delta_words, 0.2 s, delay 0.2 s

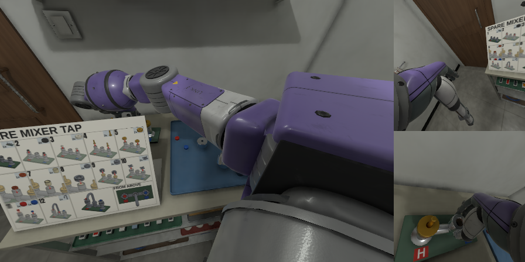R -315 396 483, 0 100 0, 52 0 85, 33, tips 9 23 124, 25 71 125, 6 71 125, -10 43 56. L -424 165 -171, 0 100 0, 86 0 -51, 96, tips 15 12 123, 21 -106 124, 4 -106 125, -13 -107 122. Base. Head -60 43. Camera 484, 0 68 74, 100 0 0

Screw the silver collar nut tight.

R up 1 away 1 tipaway 0 open 3t500498500i501502500m500502500r500500500 L right 0 B500500500 E501500
